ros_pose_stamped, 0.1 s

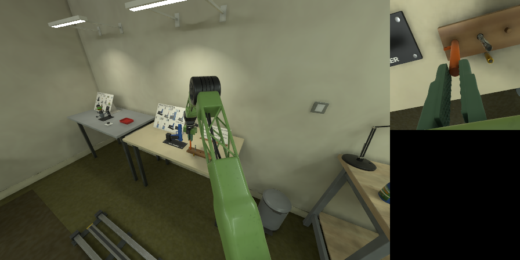R 971 -19 112, 0 0 -100, -67 -74 0, 13. Base. Head -14 29. Camera 28 173 761, 85 -21 -49, -24 -97 0
pose: {position: {x: 0.9709, y: -0.0193, z: 0.1117}, orientation: {x: 0.933, y: -0.359, z: 0.002, w: 0.001}}
gripper: {position: 0.0127}
base: {forward: 0.0000, left: 0.0000, turn_left: 0.000}
head: {pan: -0.243, tilt: 0.511}

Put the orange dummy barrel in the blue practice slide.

pose: {position: {x: 0.9714, y: -0.0194, z: 0.1415}, orientation: {x: 0.933, y: -0.359, z: 0.002, w: 0.001}}
gripper: {position: 0.0000}
base: {forward: 0.0000, left: 0.0002, turn_left: 0.000}
head: {pan: -0.242, tilt: 0.511}
